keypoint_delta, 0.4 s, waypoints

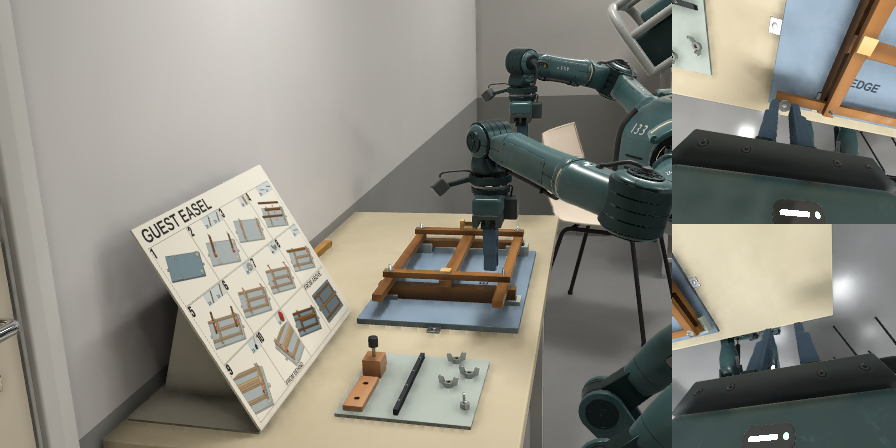R 428 348 1903, 1 100 1, 31 -1 95, 30. L 239 425 1296, 0 100 -1, 30 1 95, 16. Base. Camera 1323, -2 26 97, 100 6 0

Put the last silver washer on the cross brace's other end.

R498500501504500498504500498 L542501571496499486505499516 B500500500
